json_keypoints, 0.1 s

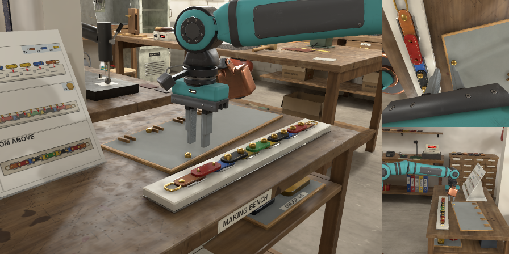R 796 16 57, 0 0 -100, 97 -22 0, 25. Camera 512 704 333, 38 -87 -32, -91 -41 2
{"arm": {"points": [796.2, 15.8, 176.8, 773.9, 20.8, 56.9, 817.4, 10.9, 56.7]}}

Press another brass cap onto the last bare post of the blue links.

{"arm": {"points": [819.5, 12.5, 170.6, 797.8, 17.6, 50.6, 841.3, 7.7, 50.6]}}
